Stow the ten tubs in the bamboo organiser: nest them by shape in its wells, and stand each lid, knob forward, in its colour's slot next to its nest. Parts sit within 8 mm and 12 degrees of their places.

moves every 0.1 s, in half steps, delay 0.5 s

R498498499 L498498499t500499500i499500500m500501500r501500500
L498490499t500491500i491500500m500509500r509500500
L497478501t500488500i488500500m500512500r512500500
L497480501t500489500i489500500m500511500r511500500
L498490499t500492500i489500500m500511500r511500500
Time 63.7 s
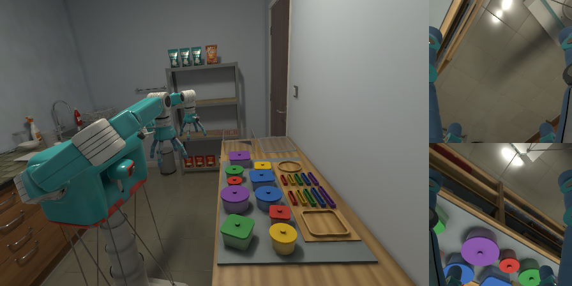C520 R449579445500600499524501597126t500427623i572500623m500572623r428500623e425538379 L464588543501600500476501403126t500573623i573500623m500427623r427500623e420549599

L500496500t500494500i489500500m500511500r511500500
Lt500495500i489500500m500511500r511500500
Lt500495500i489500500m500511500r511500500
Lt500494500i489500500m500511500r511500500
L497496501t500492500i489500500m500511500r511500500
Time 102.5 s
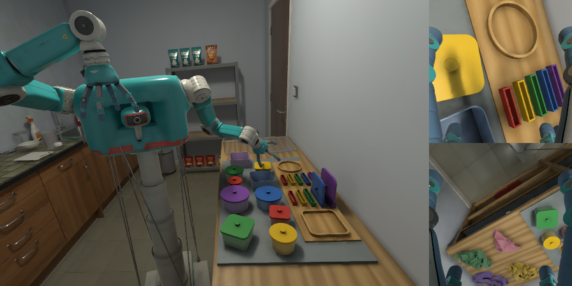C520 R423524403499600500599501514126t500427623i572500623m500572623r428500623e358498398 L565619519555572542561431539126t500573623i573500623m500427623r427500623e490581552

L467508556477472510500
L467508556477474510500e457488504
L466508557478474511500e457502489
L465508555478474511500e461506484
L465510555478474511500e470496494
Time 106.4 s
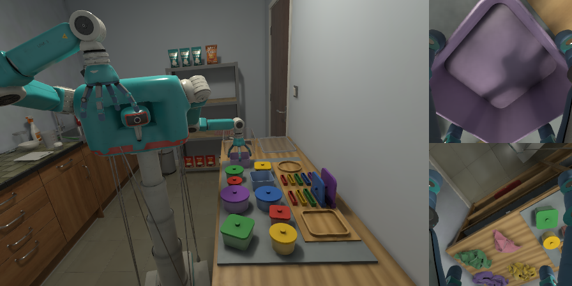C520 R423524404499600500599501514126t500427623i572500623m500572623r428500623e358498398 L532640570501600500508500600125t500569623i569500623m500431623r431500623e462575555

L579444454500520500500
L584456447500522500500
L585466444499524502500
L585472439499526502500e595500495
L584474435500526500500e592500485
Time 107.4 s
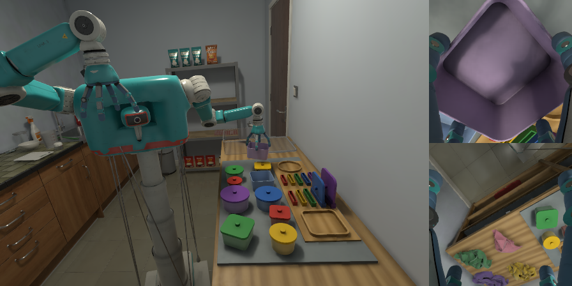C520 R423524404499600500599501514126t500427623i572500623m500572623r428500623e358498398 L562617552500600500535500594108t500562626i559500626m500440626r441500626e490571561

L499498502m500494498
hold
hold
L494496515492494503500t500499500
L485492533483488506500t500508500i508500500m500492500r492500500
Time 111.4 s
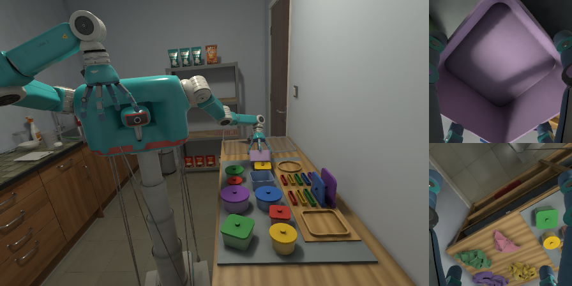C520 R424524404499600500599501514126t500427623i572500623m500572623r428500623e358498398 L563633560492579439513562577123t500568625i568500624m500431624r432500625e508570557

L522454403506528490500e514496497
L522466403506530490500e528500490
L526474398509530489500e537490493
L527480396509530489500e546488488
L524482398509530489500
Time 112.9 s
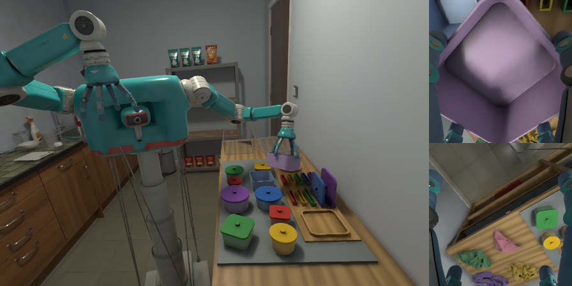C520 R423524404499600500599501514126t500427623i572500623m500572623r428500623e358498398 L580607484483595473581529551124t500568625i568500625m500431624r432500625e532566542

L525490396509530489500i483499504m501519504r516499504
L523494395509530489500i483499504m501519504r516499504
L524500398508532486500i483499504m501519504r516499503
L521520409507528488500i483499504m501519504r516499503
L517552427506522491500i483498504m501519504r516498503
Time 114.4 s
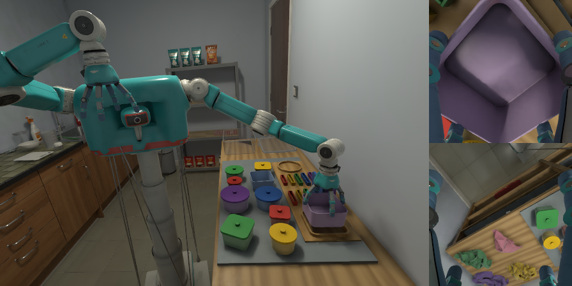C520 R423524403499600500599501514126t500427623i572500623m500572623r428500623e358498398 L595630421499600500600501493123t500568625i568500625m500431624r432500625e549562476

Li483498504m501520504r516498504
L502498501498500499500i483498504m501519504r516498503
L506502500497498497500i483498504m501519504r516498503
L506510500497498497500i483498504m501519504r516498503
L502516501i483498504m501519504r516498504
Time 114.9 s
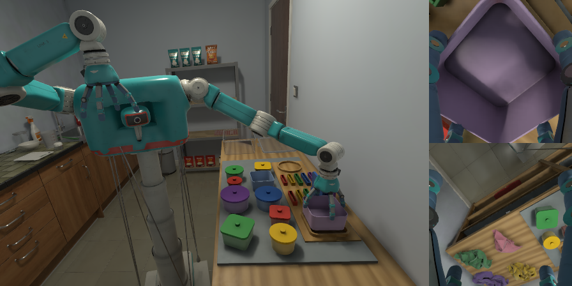C520 R423524403499600500599501514126t500427623i572500623m500572623r428500623e358498398 L595632420500600500600500492123t500568625i568500625m500431624r432500625e547563473

L498516499i483498504m501519504r516498504
L498514499i483498504m501519504r516498504
L499508502t500495501i492499502m501510502r508499502
Lt500501500i499500500m500500501r500500499
Li501500500m500499500r499500500
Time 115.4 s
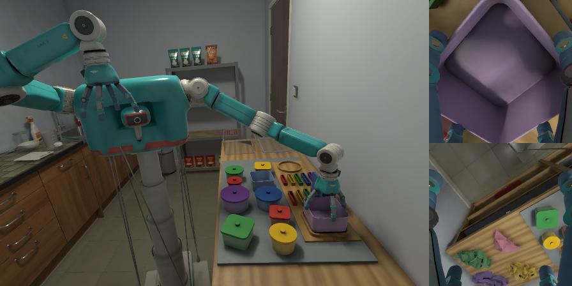C520 R423524403499600500599501514126t500427623i572500623m500572623r428500623e358498398 L596633420501600498600498493123t500568625i568500625m500432624r432500625e547563473

hold
Lr501500501
hold
Li498500501
Lm500502501r502500501
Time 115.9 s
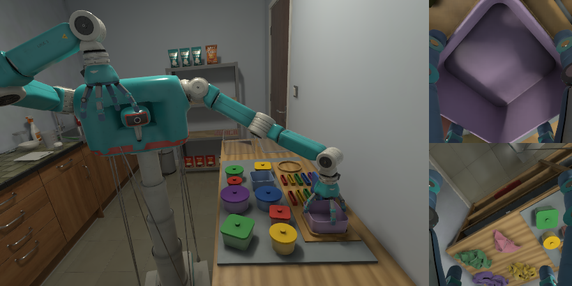C520 R423524403499600500599501514126t500427623i572500623m500572623r428500623e358498398 L596637420501600498600498493126t500570625i571500624m500429624r430500624e546564471

Lt500498501
Li497500501r503500501
L501496503m500503501
Lt500498500
Li497500501r503500501
Lt500498500m500503501
L499494504r504500501
L493474512i496500501
L487454527t500499500i498500500m500502500r501500500
L472460558500498500500t500495501i491500502m500509502r508500502
L456478583t500490502i485500503m500516503r517500504e505516623
L446490597501498503500t500487503i483500504m500517504r521500505e495514625
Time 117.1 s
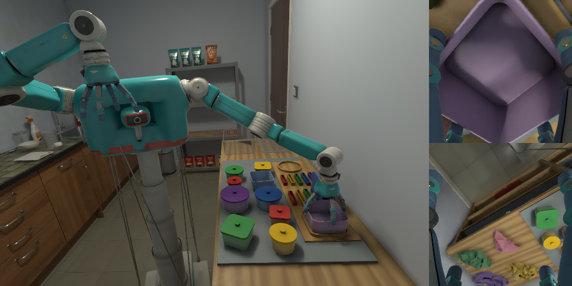C520 R423524403499600500599501514126t500427623i572500623m500572623r428500623e358498398 L596636420501600498600498493126t500569624i570500624m500430624r430500625e546564471

L442502606t500487503e489508618
L439516613509498506500t500486503i493500501r528500508
L438526615t500489503i501500500m500499500r528500511
L438532615512498507500t500495502i510500498m500490498r525500512
L444534613
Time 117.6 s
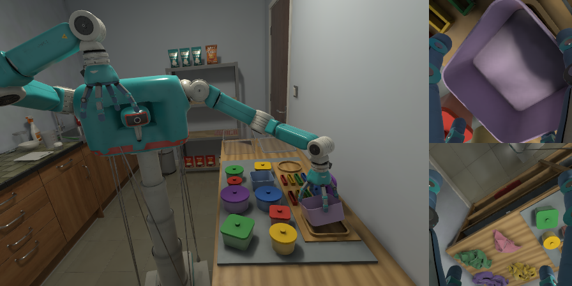C520 R423524403499600500599501514126t500427623i572500623m500572623r428500623e358498398 L590627432503600496600496494116t500570624i559500627m500441627r422500621e549565499

L450532607517496507500e463494576
L452522597t500495500i500500499m500500499r531500514e461492570
L453522602t500495500i497500500m500504500r533500514e456486571
L456522599512494503500t500495500i495500500m500506500r530500511e453484567
L457514595t500495500i494500500m500506500r524500506
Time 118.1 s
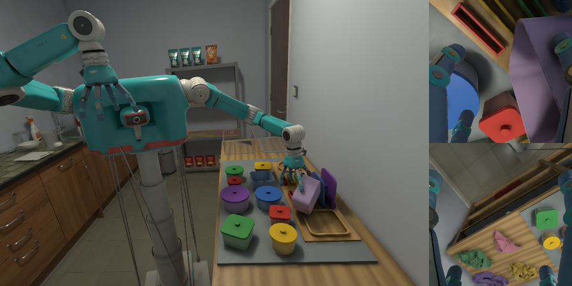C520 R423524404499600500599501514126t500427623i572500623m500572623r428500623e358498398 L576624455504600492600495495105t500565625i553500628m500446628r405500609e544563525

L453510591t500494501i492500500m500507500r517500503
L456510577503496499500t500508497i513500496m500487496r492500497
L467512560t500510498
L485508533r487500497
Lt500504499i506500498
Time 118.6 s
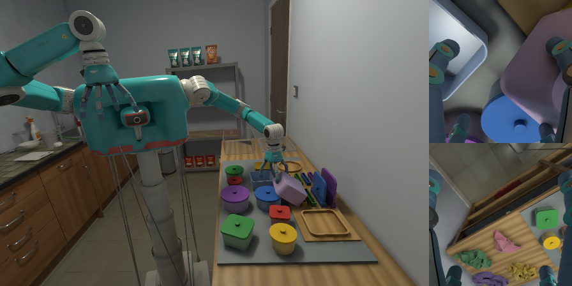C520 R424524404499600500599501514126t500427623i572500623m500572623r428500623e358498398 L561629484501600498600499496102t500560625i556500627m500444627r437500625e529558552

hold
Lm500499500
hold
L500490500t500504500i504500500m500496500r496500500
L503468497499500502500t500505500i505500500m500495500r495500500
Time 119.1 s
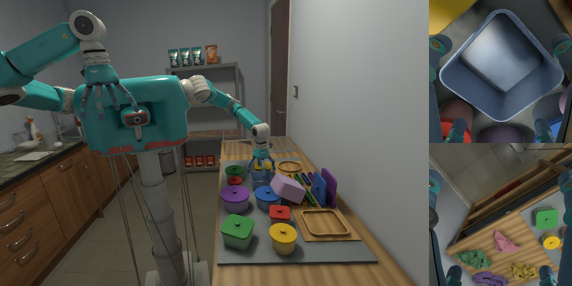C520 R423524404499600500599501514126t500427623i572500623m500572623r428500623e358498398 L553632500502600499600498498120t500567624i566500623m500434623r434500624e520554561

L511446489499500504500e503498499
L526432474497500512500e517508485
L538432459495500517500
L551446447495500524500
L558458437493500527500
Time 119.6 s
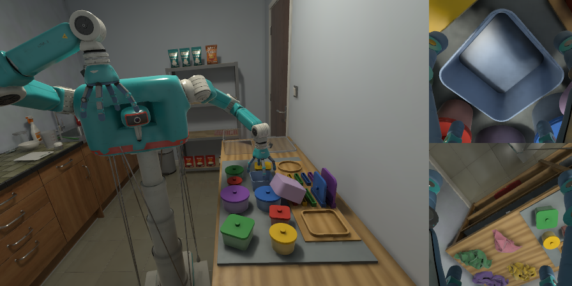C520 R423524404499600500599501514126t500427623i572500623m500572623r428500623e358498398 L553632500502600499600498498124t500569623i568500623m500431623r431500623e520553561

L562466432493500527500
L562474432493500527500e573498415
L562488432492500529500e569498405
L560508436493500527500e554512399
L550540447494500521500
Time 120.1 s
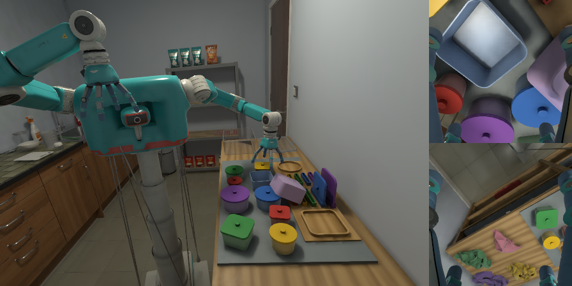C520 R423524404499600500599501514126t500427623i572500623m500572623r428500623e358498398 L562615489486599496599514498126t500573623i572500623m500427623r427500623e533552551

L535566462496500516500
L522568479498500510500
L512552492
L504526500
L500506500
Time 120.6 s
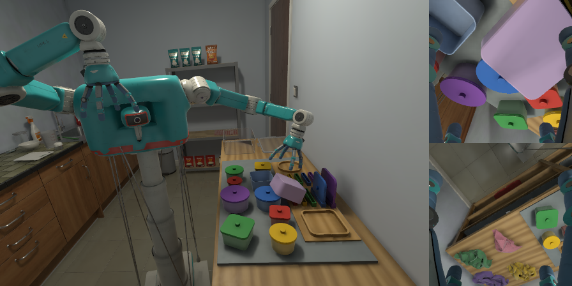C520 R423524404499600500599501514126t500427623i572500623m500572623r428500623e358498398 L577611472462592490593538496126t500573623i572500623m500427623r427500623e547553530

hold
L499498502
L497504501500498500500
L489522500
L481534499500498500500
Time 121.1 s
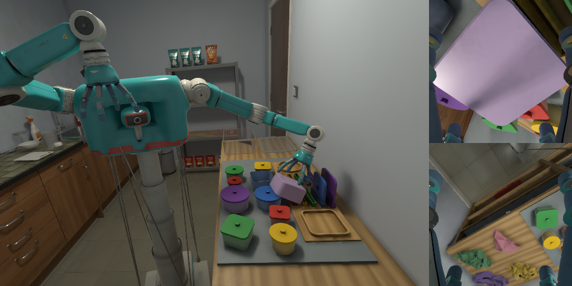C520 R424524403499600500599501514126t500427623i572500623m500572623r428500623e358498398 L582625466454588488589545495126t500573623i572500623m500427623r427500623e550561514

L481532499
L487524499t500493500i494500500m500506500r506500500
L492514499t500487500i487500500m500512500r512500500
Lt500488500i488500500m500512500
Li495500500m500505500r505500500
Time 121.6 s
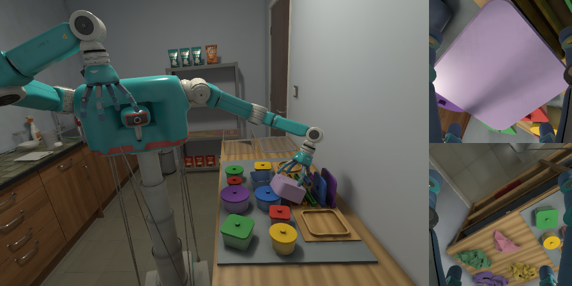C520 R423524403499600500599501514126t500427623i572500623m500572623r428500623e358498398 L581628466455588488589545496126t500573623i572500623m500427623r427500623e549562514

Lt500497502i491500503m500509503r508500503
Lt500491503i482500504m500519504r518500504
L500494500t500486504i476500504m500524504r524500504
L500488500r523500503
L499474502500498500500r522500503
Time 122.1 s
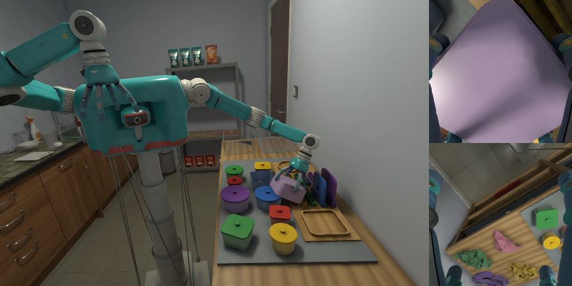C520 R423524403499600500599501514126t500427623i572500623m500572623r428500623e358498398 L578634465455588488589545496118t500565623i566500622m500434623r434500623e547565514

L499452508500496500500
L498440516496492500500
L495450533490480503500
L492466546487470506500
L492476553486466507500
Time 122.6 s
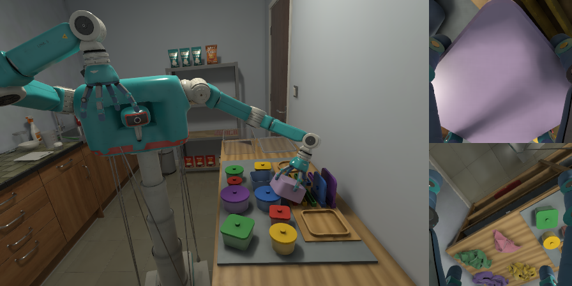C520 R424524403499600500599501514126t500427623i572500623m500572623r428500623e358498398 L578632465455588488589545496116t500565624i564500624m500435624r436500624e547565515

L492480551486466507500
L493482549487466506500
L493484549487468506500
L492484551487468506500
L492484551485466505500
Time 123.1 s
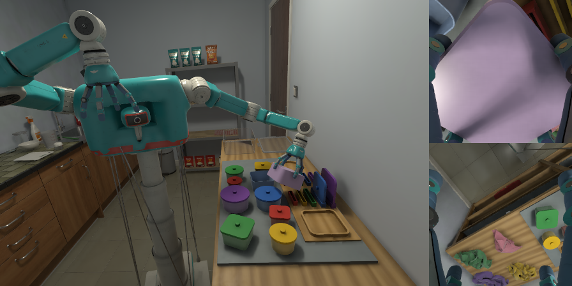C520 R423524403499600500599501514126t500427623i572500623m500572623r428500623e358498398 L577621473456586473588548509116t500565624i564500624m500435624r436500624e545561529

L491484550485468505500
L491484550487468506500
L492484551487466506500
L493486549487466506500
L491488550487468506500
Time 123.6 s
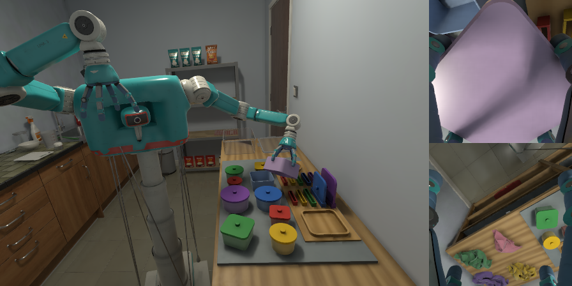C520 R424524403499600500599501514126t500427623i572500623m500572623r428500623e358498398 L576616486464579450579555529116t500565624i564500624m500435624r436500624e533561545

L491490548485468505500
L491494548484466507500
L491496548487468506500
L491498548487468506500
L491498548485466505500
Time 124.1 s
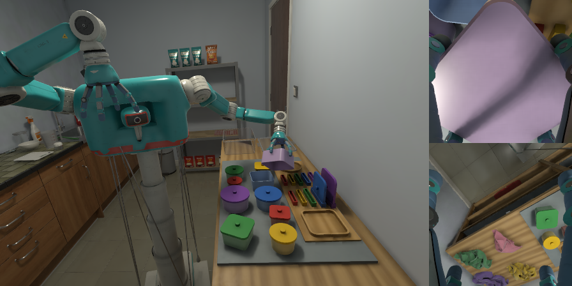C520 R423524404499600500599501514126t500427623i572500623m500572623r428500623e358498398 L574613499479569431564563544116t500565624i564500624m500435624r436500624e518563557

L491498548485466505500e448504511
L491498548487468506500e451504508
L491498548487468506500e454508503
L491498548487466506500
L491498548487466506500
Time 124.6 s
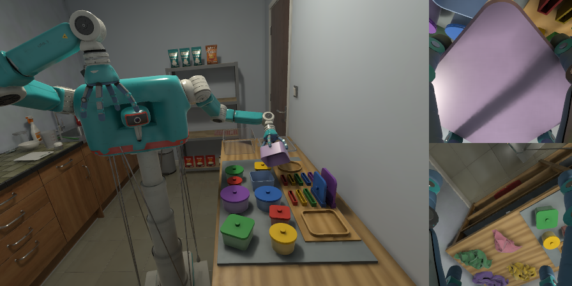C520 R423524404499600500599501514126t500427623i572500623m500572623r428500623e358498398 L572612513500558419544573552116t500565624i564500624m500435624r436500624e502566562

L490498546485468505500
L490500546485468505500
L492502546487468506500
L492504546487466506500
L492506546487466506500
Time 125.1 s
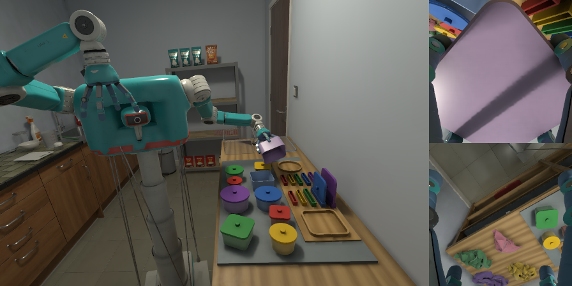C520 R423524404499600500599501514126t500427623i572500623m500572623r428500623e358498398 L571612526524548415523582553116t500565624i564500624m500435624r436500624e489568564

L492510546485468505500
L492514546487468506500
L492516546487466506500
L492518546487466506500
L493524545487466506500
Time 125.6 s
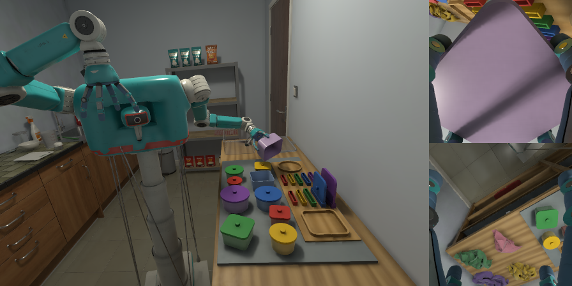C520 R423524404499600500599501514126t500427623i572500623m500572623r428500623e358498398 L569613539548539421503589545116t500565624i564500624m500435624r436500624e477571562

L493532545487466506500
L493546545487468506500
L494560543487470506500
L495562535490474504500
L497552525493482501500t500487502i478501503m500524503r522501503
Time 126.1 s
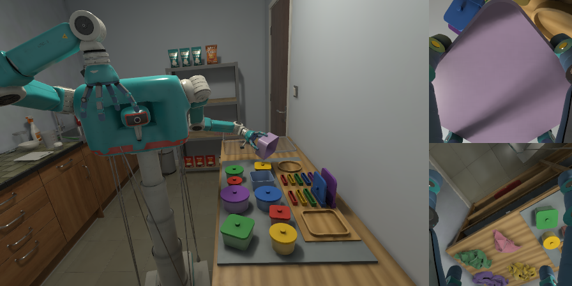C520 R423524404499600500599501514126t500427623i572500623m500572623r428500623e358498398 L567617553569532435485594531116t500565624i564500624m500435624r436500624e470574558

L497528512497490501500
hold
L500496500500500500500i478501502r522501503
Li478501502r522501503
Lt500488502i478501502r522501503
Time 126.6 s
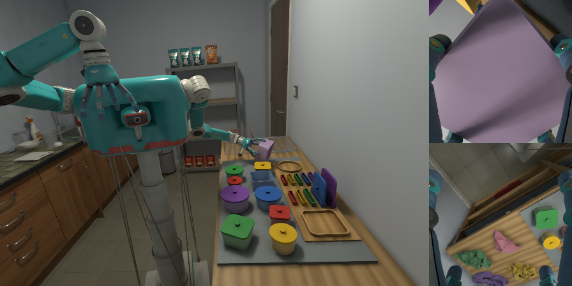C520 R423524404499600500599501514126t500427623i572500623m500572623r428500623e358498398 L566632564583530452474596515116t500565624i564500624m500435624r436500624e470581552

L500498500i478501502r522501503
Li478501502r522501503
Li478501502r522501503
L501498498i478501503r522502503
Li478502503r522502503e500496506
Li478502503r522502503
Li478502502r522502503
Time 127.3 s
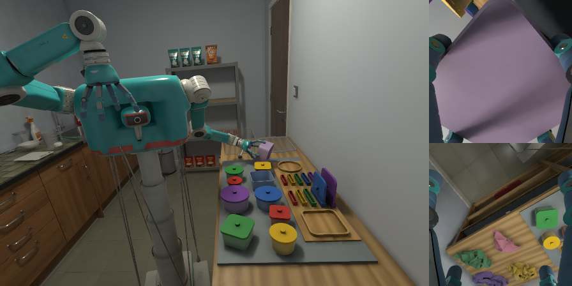C520 R423524404499600500599501514126t500427623i572500623m500572623r428500623e358498398 L566634565584529454474596513116t500565624i564500624m500435624r435500624e471582550

Li478502502r522502503
L500502506i478502502r522502503
L497510512502500501500i478502502r523502503
L498512510i478502502r523502503
L500512504t500489502i480502502m500521503r520502503
L499508502t500495501i491501502m500510502r509501502
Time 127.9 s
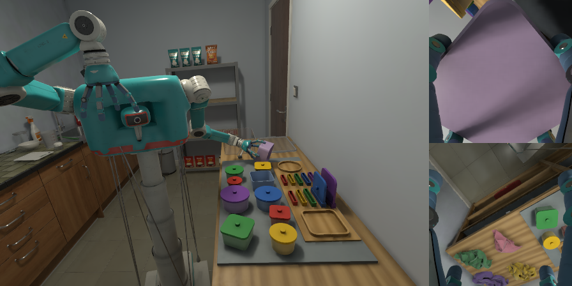C520 R423524404499600500599501514126t500427623i572500623m500572623r428500623e358498398 L566634564584529454474596513116t500565624i564500624m500435624r435500625e471581551

Lt500501500i501500500m500499500r499500500
Lt500502500i502500500m500498500r498500500
Lt500503500i503500500m500497500r497500500
Lt500503500i503500500m500497500
Lt500503500
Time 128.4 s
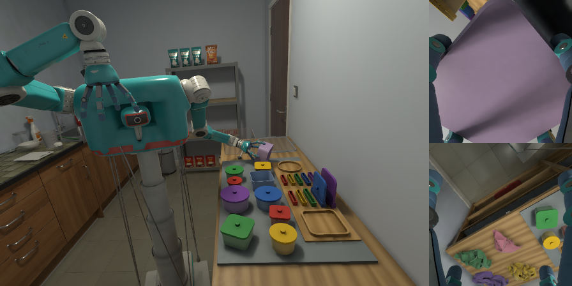C520 R423524404499600500599501514126t500427623i572500623m500572623r428500623e358498398 L566637566584530454474595514116t500565624i564500624m500435624r435500625e474582551

Lt500503500
hold
hold
hold
L495498502t500499500
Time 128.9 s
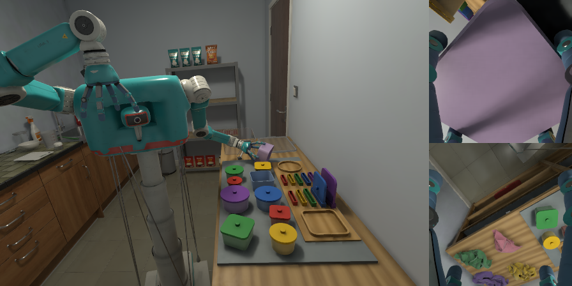C520 R423524404499600500599501514126t500427623i572500623m500572623r428500623e358498398 L566638566584530454473595514125t500569624i569500624m500431624r432500624e474582551

L486498507
L480498511
L478496513
L474494516
L469492518
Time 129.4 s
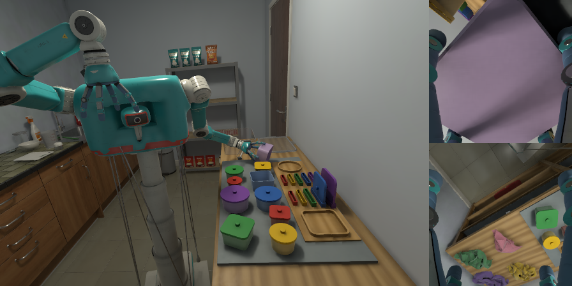C520 R423524404499600500599501514126t500427623i572500623m500572623r428500623e358498398 L566638566584530454473595514126t500572624i569500624m500430624r431500624e474582551

L476492512i501500500m500499500r499500500
L490496504t500501500r498500500
Li502500500m500498500r498500499
Lr498500499
L500496500i502500500r498500499
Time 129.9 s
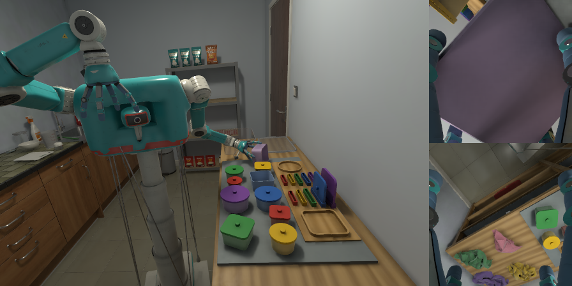C520 R423524404499600500599501514126t500427623i572500623m500572623r428500623e358498398 L560637570584530454473595514126t500571624i569500624m500430624r431500624e471581552

L500476500501500503500m500499500
L502448501503500508500
L505436498509500516500
L509440493515500528500e458438541
L512456492517500533500e475436546
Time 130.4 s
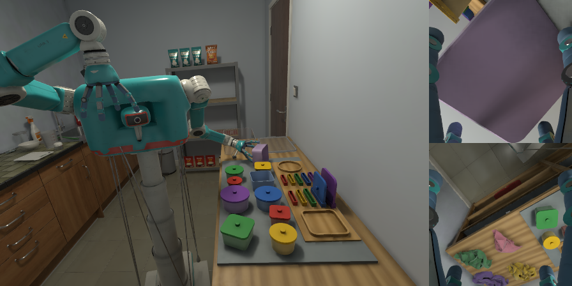C520 R423524404499600500599501514126t500427623i572500623m500572623r428500623e358498398 L557636571584530454473595514126t500572624i572500624m500428623r429500624e470581552

L512472492517502533500e494452536
L515484491517502533500e507468526
L514486493517500533500e516472524
L516486493517500533500e524478520
L516488493519500533500e530486516
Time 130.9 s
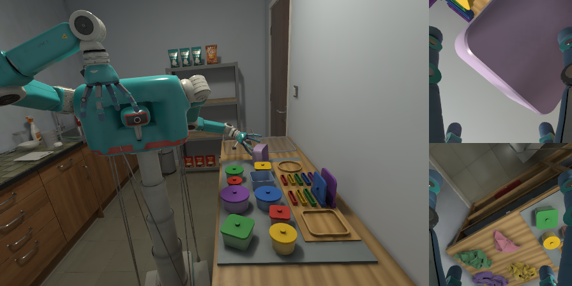C520 R423524404499600500599501514126t500427623i572500623m500572623r428500623e358498398 L559623570576550459456587524126t500572624i573500624m500427623r428500623e459568560

L514490493519500533500e535494514
L514490493517500533500e541500510
L516492493519500533500e550508505
L516494493519500533500e556512499
L515496491517500533500e559512498
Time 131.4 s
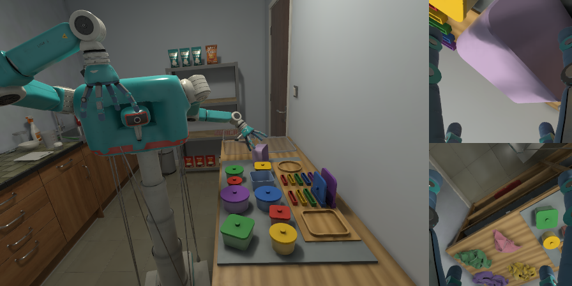C520 R423524404499600500599501514126t500427623i572500623m500572623r428500623e358498398 L562620568558574467435567536126t500572624i573500624m500427623r428500623e462562565

L516494491517500533500e564500502
L516496491519500533500
L515498491520500532500
L515498491517500533500
L516498491517500533500
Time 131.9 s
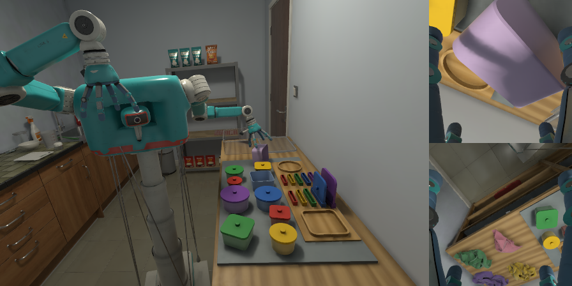C520 R423524404499600500599501514126t500427623i572500623m500572623r428500623e358498398 L566619566532593482419537545126t500572624i573500624m500427623r428500623e475562568

L516502491517502533500
L515504491517502533500
L515504491519500533500
L516506491520500532500
L516506491518500531500
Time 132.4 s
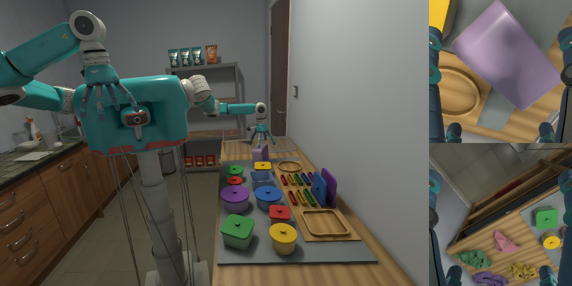C520 R423524404499600500599501514126t500427623i572500623m500572623r428500623e358498398 L569619564502600499413502549126t500572624i573500624m500427623r428500623e493559568

L515508491517500533500
L515512491517502533500
L516516491517502533500
L515518491517500528500
L512520492514500523500
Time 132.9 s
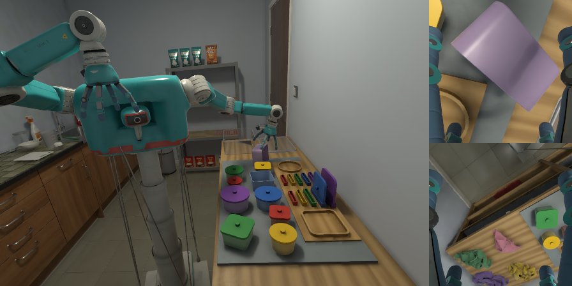C520 R423524404499600500599501514126t500427623i572500623m500572623r428500623e358498398 L573621561471594516418467547126t500572624i573500624m500427623r428500623e515556563

L506512496509500515500
L502502501
hold
hold
hold
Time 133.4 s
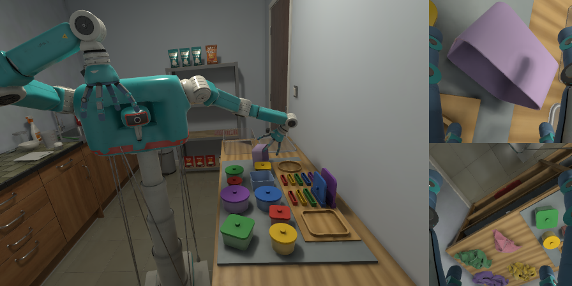C520 R424524403499600500599501514126t500427623i572500623m500572623r428500623e358498398 L576625559446578530432438539126t500572624i573500624m500427623r428500623e535557546

L500500500499500502500t500504498i503500498m500497498r496500498
L500498500t500514493i513500493m500487493r486500493
Lt500524484i524500484m500476484r475500484
Lt500527478i528500478m500472478r472500478
Lt500519482i521500481m500479481r479500481
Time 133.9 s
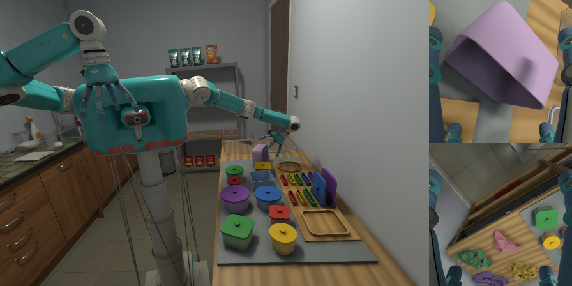C520 R423524404499600500599501514126t500427623i572500623m500572623r428500623e358498398 L577626559442575532435434537126t500572624i573500624m500427623r428500623e540558539

hold
Lt500504496
Lt500504496
hold
L497500501t500500501i498500502m500501501r501500501
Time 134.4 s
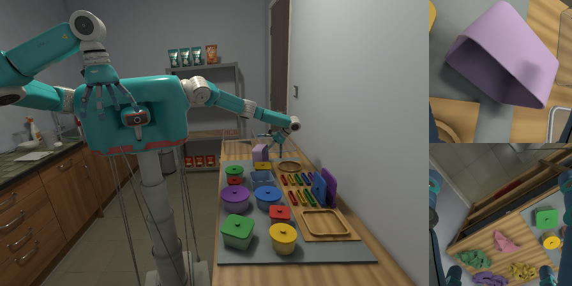C520 R423524404499600500599501514126t500427623i572500623m500572623r428500623e358498398 L577626559442575532435434538126t500599606i597500607m500402607r402500607e540558538

L493506508500502500500t500487510i490500509m500509508r509500508
L488512513i490500508m500509507r509500507
L487514512498502499500t500490507i494500504m500506504r506500504
L488514508t500494504i500500499m500501499r501500499
L486514507t500496503m500498497r498500497
L489512506t500496503i515500486m500486486r486500486
L491510507t500490508
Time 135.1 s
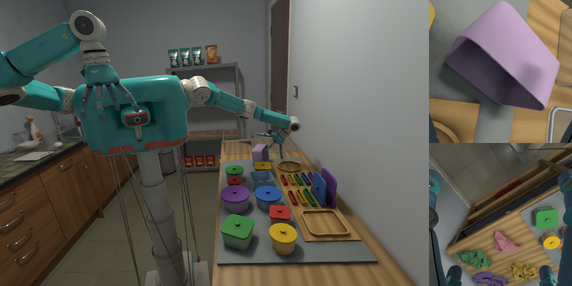C520 R423524403499600500599501514126t500427623i572500623m500572623r428500623e358498398 L576627560442575532436434538126t500599605i599500606m500401606r401500606e540559538

L491508505t500498501i509500491m500490491r490500491
L494504504t500494503i497500503m500502502r502500502
Lt500495502i494500505m500503502r503500502
L500498500t500497503i492500506m500511508r510500508
Lt500498501i495500503m500510506r509500506
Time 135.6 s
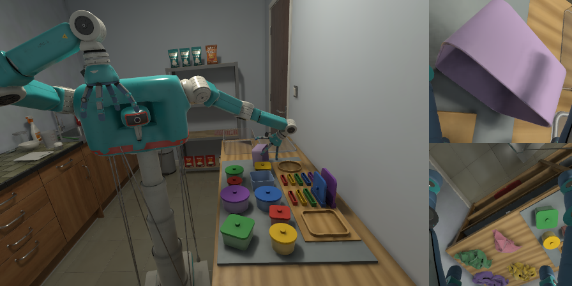C520 R423524404499600500599501514126t500427623i572500623m500572623r428500623e358498398 L573631562443575532436434539126t500587614i593500612m500408612r408500612e537561540

Lt500499501i499500500m500512508r511500507
Li502500497m500511508r510500507
Li503500496m500511508r510500507
Li504500496m500505504r506500504
Li506500494m500505503r506500504
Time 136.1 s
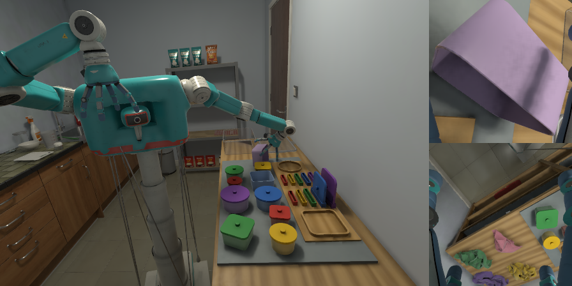C520 R423524404499600500599501514126t500427623i572500623m500572623r428500623e358498398 L571632563442575532436434539126t500579619i594500610m500404608r404500609e536561541

Lt500496501i509500492m500509504r509500504
Lt500500499i513500488m500502501r503500502
Lt500501500i503500497r501500500
Li497500501
Li494500503
